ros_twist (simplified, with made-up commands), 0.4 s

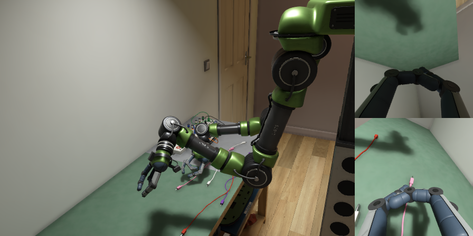R 533 116 860, 27 83 -49, 91 -4 42, 0, tips 0 -17 145, 12 -22 97, -12 20 146. L 480 495 1039, 28 57 -77, -75 63 19, 0, tips 0 18 145, 12 21 97, -12 -20 147. Base. Camera -52 1080 1624, 50 -78 -39, -85 -52 -7

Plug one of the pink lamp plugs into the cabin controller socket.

right_twist: {linear: {x: 0.000, y: 0.003, z: -0.005}, angular: {x: 0.01, y: 0.04, z: 0.00}}
right_gripper: {position: 0.000}
right_thumb: {thumb_x: 0.000, thumb_y: 0.000, thumb_z: 0.000}
right_index: {index_x: 0.000, index_y: 0.000, index_z: 0.000}
right_middle: {middle_x: 0.000, middle_y: 0.000, middle_z: 0.000}
left_twist: {linear: {x: 0.000, y: 0.000, z: 0.000}, angular: {x: 0.00, y: 0.00, z: 0.00}}
left_gripper: {position: 0.000}
left_thumb: {thumb_x: 0.000, thumb_y: 0.000, thumb_z: 0.000}
left_index: {index_x: 0.000, index_y: 0.000, index_z: 0.000}
left_middle: {middle_x: 0.000, middle_y: 0.000, middle_z: 0.000}
cmd_vel: {linear: {x: 0.000, y: 0.000}, angular: {z: 0.000}}
